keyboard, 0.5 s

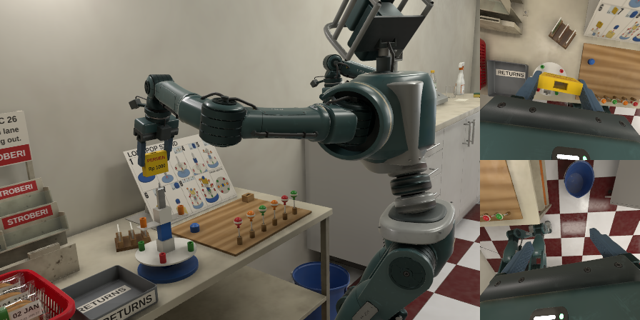R 345 247 1610, 0 100 0, 53 0 85, 110. L -252 257 1127, -22 94 25, 73 -1 68, 69. Base. Camera 565, -1 24 97, 100 6 0

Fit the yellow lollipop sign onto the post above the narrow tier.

L> d15 f10 s43 j1 x6
